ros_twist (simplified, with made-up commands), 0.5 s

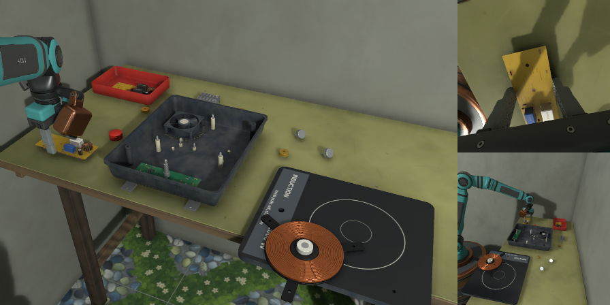R 508 548 14, 0 0 -100, 92 39 0, 55. Base. Camera 175 -365 639, 57 56 -59, 71 -70 1

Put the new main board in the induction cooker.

twist: {linear: {x: 0.005, y: -0.005, z: 0.062}, angular: {x: 0.00, y: 0.00, z: 0.00}}
gripper: {position: 0.045}
cmd_vel: {linear: {x: 0.000, y: 0.000}, angular: {z: 0.000}}
